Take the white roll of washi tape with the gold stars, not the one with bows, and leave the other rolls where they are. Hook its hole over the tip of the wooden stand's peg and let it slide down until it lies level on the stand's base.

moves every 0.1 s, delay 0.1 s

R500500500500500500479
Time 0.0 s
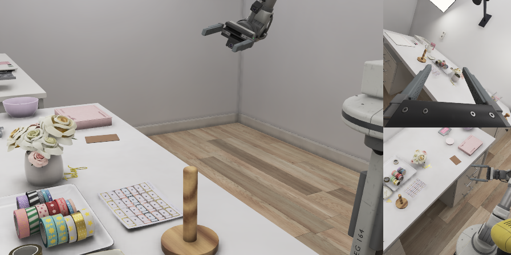C517 R519521511453507412418459540080e585444541

R498503495500501499500
R494507486501502497500
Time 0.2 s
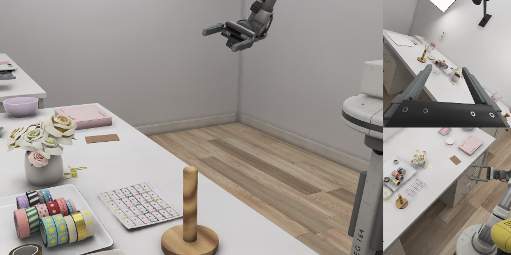C517 R519522511453507412418459540070e585444541

R490511475501504496500
R486514467502505494500
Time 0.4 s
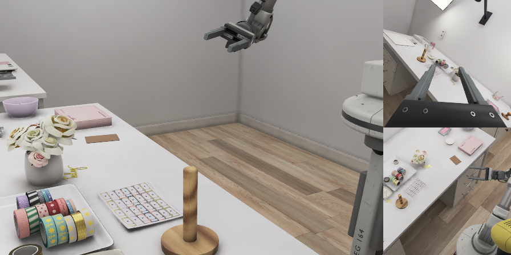C517 R517523508452509413418461541059e585444541

R483518460502507493500
R481519453503507491500
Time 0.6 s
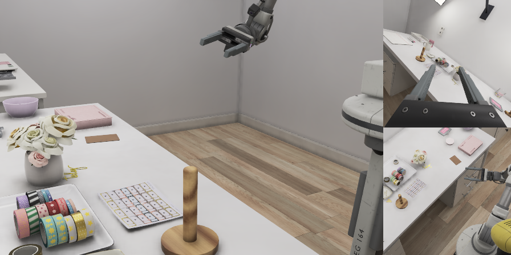C517 R514526501449512415418464544059e583443538

R480521450503508491500
R480520449503508491500
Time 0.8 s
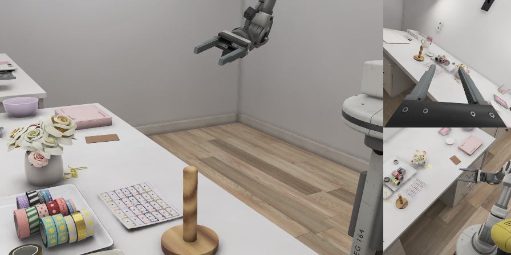C517 R511530491446516418418468548059e580442534

R481520449503508491500
R482519449503508491500
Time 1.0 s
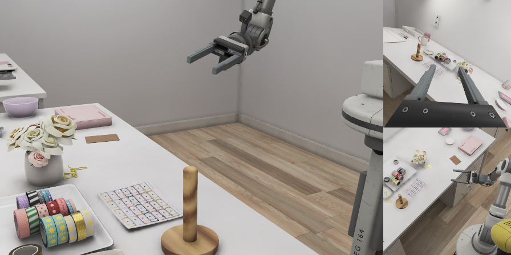C517 R506534481442521421419472552059e577442530

R482519450503508490500
R482519450503508490500
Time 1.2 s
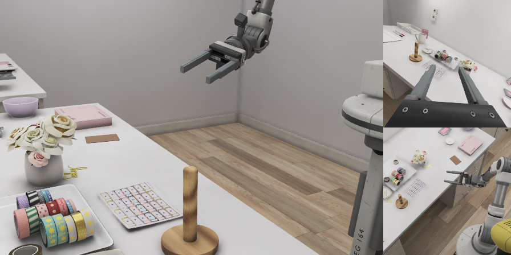C517 R503538470440526425420476556059e573442525

R482519449503508491500
R482519449503508491500
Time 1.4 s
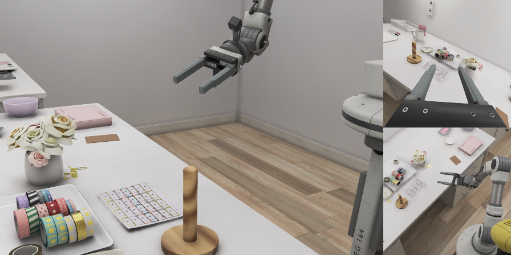C517 R499542460438532429422481560059e569442519

R481519449503509491500
R481519450503509491500
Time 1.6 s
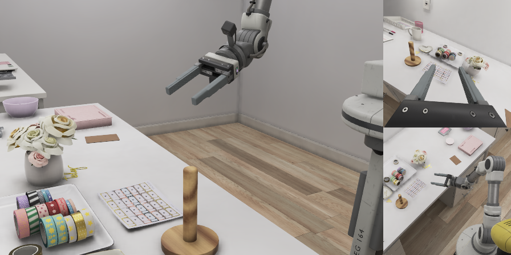C517 R495546450436537433424484563059e565443513

R482520450502509491500
R481521451502508491500
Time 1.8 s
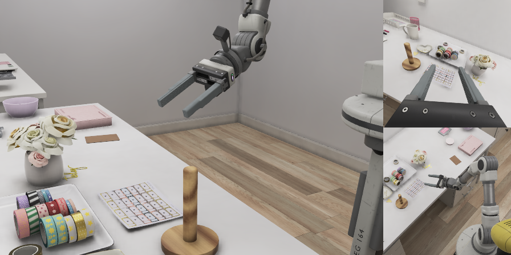C517 R492550440435542437427488567059e561445504

R481522451503508491500
R480523452503508491500
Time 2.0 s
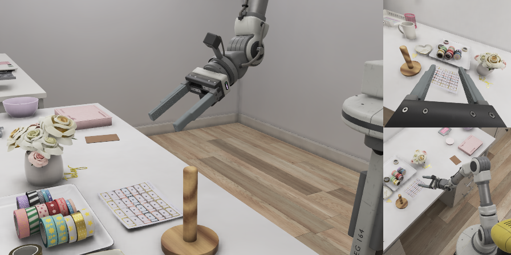C517 R488554430434547441430492571059e558447496

R480525453503508491500
R478528456503509491500e495518436
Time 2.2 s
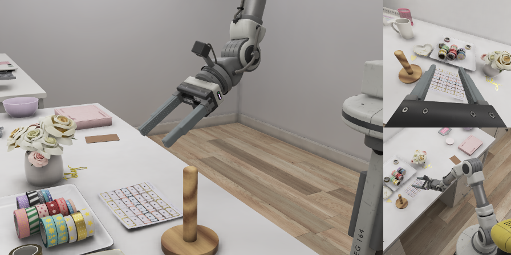C517 R484559420434552446434494575059e555449486

R479529462503508492500e501518430
R479528467502507493500e505521433
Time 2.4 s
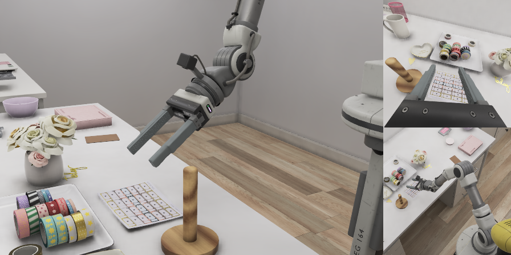C517 R480565411435558450438497578059e554453474

R482525477502506494500e505522450
R486521484502505495500e503520466
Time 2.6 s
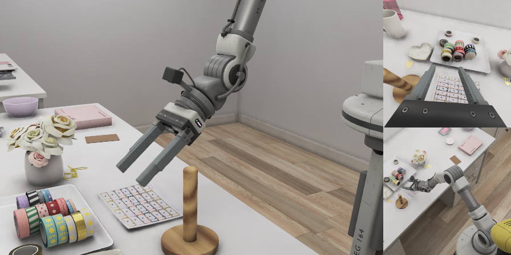C517 R476570405436561454441499581059e554457461

R491514492501503497500e501514481
hold
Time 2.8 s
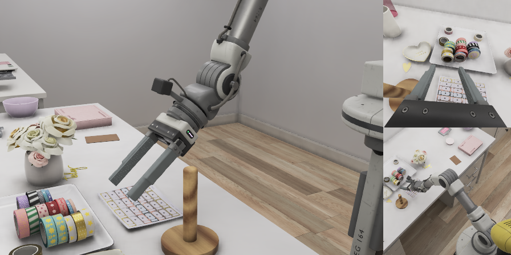C517 R473574402437564457443500582059e555462454

hold
R500500501
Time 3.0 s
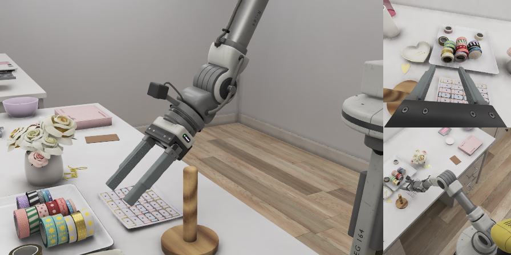C517 R472575402437564457444500583059e555463452

hold
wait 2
R491509494e499513491
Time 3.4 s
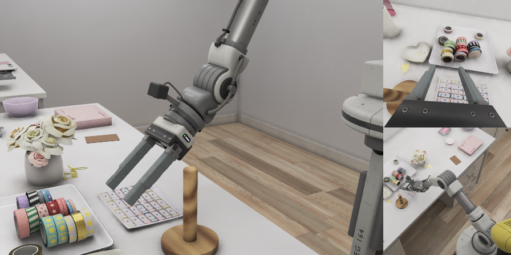C517 R472575402437564457444500583059e555463452

R481518488e497527484
R476523484e497535481
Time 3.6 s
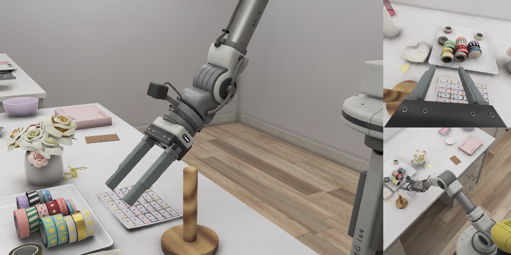C517 R471576402436564457444500583059e555465451

R478520486501501500500e498533483
R485515490e499525488
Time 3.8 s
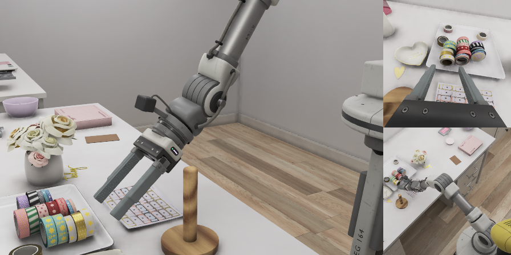C517 R467581398437564457444500583059e554472447

R491510493e499516494
Re500506498
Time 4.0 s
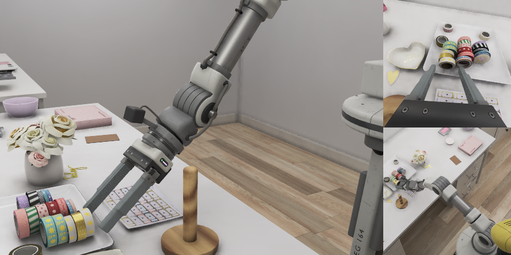C517 R463584396437565458444500583059e554477444

hold
hold
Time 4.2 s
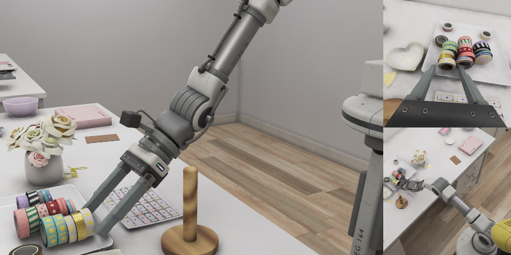C517 R462585395436565458445500583059e554479444

R500500500500500500494
hold
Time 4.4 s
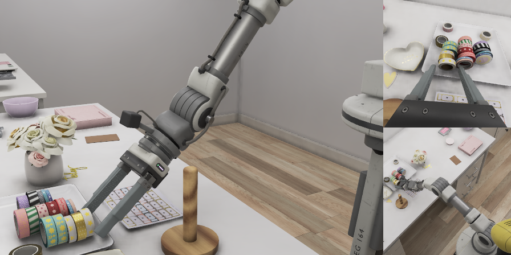C517 R462585395436565458445499583059e554479444

R499500500500500500494
hold
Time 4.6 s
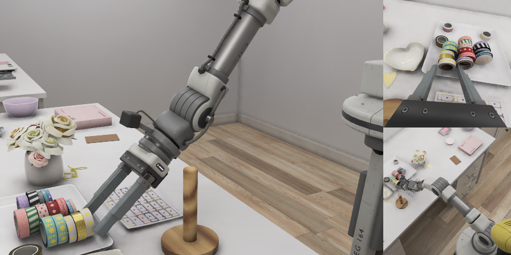C517 R462585395436565458445499583053e554479444

R500500500500500500494
hold
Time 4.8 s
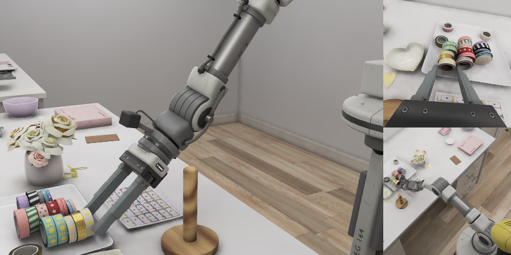C517 R462585395436565458445499583047e554479444

R501500500500500500494
hold
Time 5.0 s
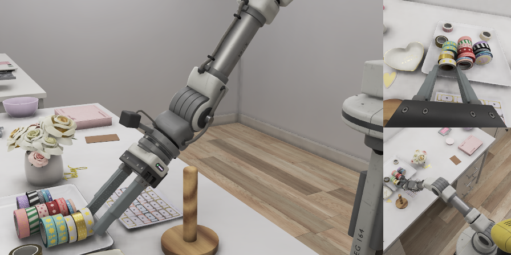C517 R462585395436565458445499583043e554479444

R500500500
hold
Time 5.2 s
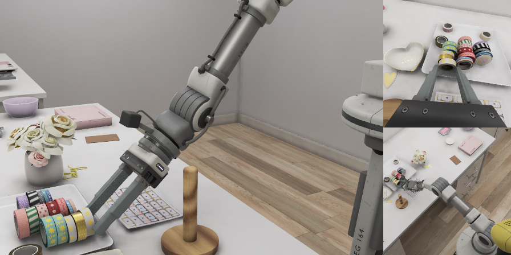C517 R462585395436565458445499583043e554479444

hold
R503494501e504493496
R506486503499500500500e507485493
R511476505495504497500
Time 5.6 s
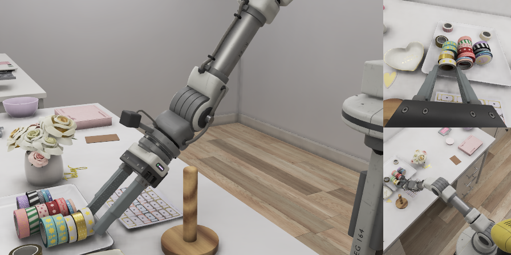C517 R462585396436565458445500583043e554478444

R514469506490509492500e506465508
R516466505482517484500e505461517
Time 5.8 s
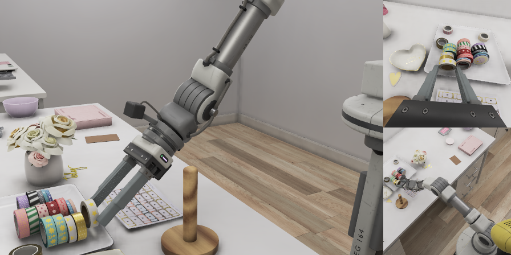C517 R464580396436564457446502584043e556474443

R517466503475524478500e503462525
R516470503472529474500e501467529
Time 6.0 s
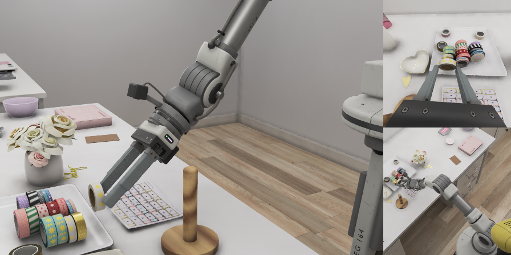C517 R468573397438565457456516588043e557466445

R516473501472530473500e501472530
R516475499472531473500e501477528
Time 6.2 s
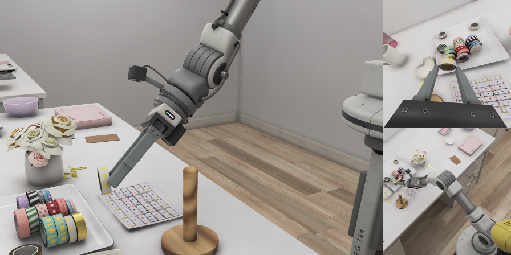C517 R471567398441567456478539589043e558459451

R515477498473531473500e501481529
R515478497473531472500e501483528
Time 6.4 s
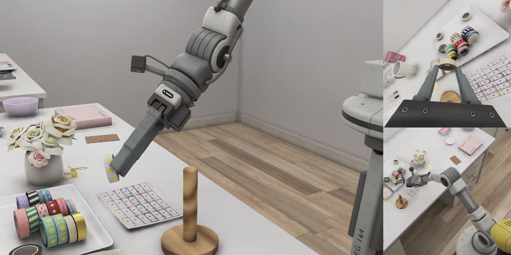C517 R474562398444569455505558582043e558454456

R515479496474532472500
R516479494475533472500
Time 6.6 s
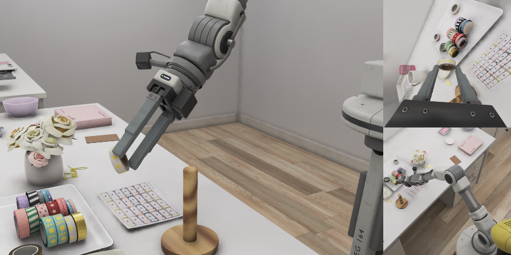C517 R477558397448571453533568566043e558450461

R518480493476533471500
R519482492477533471500
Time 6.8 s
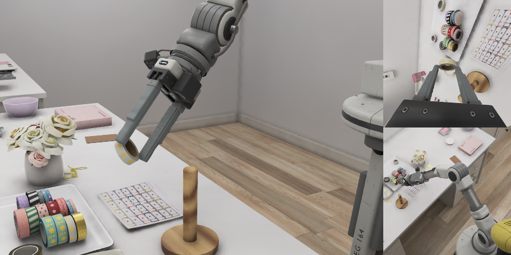C517 R480553396451573452559568543043e559447466

R521483491478533471500e504490515
R524487489479533471500e505490509
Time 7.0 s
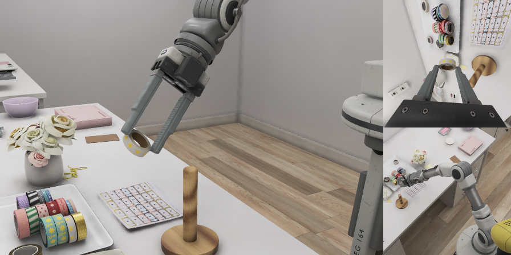C517 R484549395454574451579559517043e560445469

R526490489480533472500e507489504
R528497488482531474500
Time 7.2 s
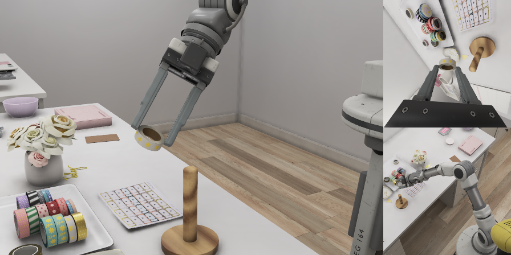C517 R488547393458576450590543490043e561443471

R527504489485528477500
R523509493489521482500
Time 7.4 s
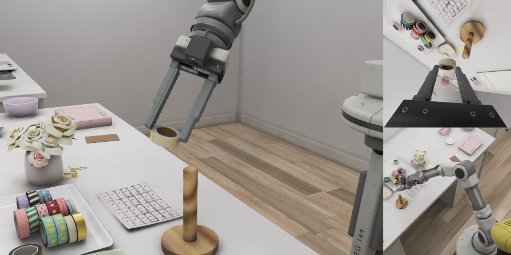C517 R494546391461577449591523465043e562441471

R517511496492515487500
R509507499496508493500
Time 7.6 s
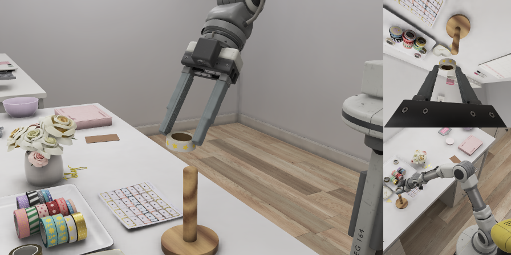C517 R499547389463578449586508450043e563440469

R504503499
hold
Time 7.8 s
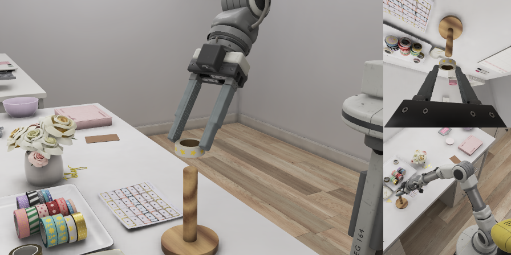C517 R501549389464578449583501444043e563440469

R500500500
hold
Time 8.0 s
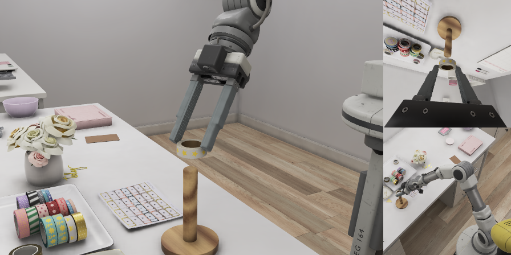C517 R501549388464578449583500444043e564440468

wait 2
R499505500498500499500
R498511500496500499500
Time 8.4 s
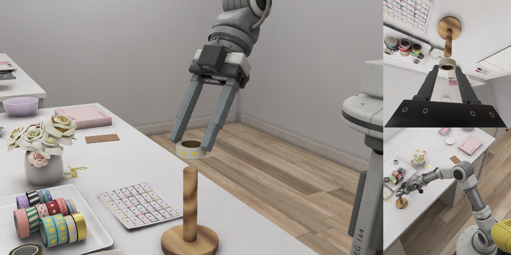C517 R501549388465578449583500444043e564440468

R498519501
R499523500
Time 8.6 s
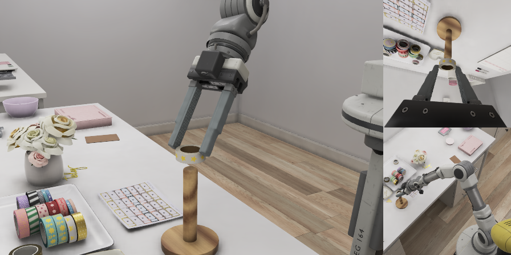C517 R501552389465577446583498444043e561442470

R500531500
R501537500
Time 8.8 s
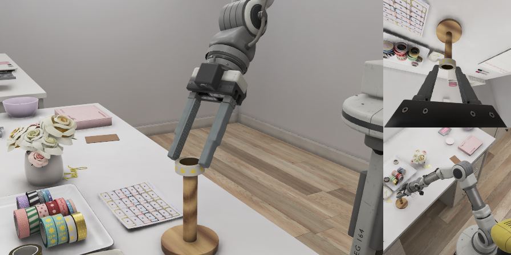C517 R501557388465577446583498444043e559445470

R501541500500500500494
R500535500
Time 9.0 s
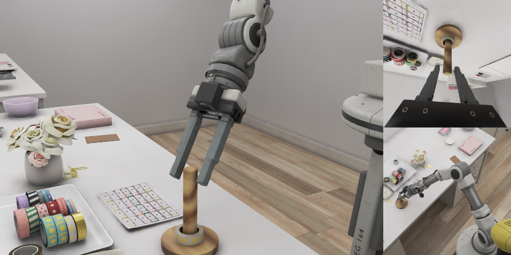C517 R501565389465577446583498444037e557450468

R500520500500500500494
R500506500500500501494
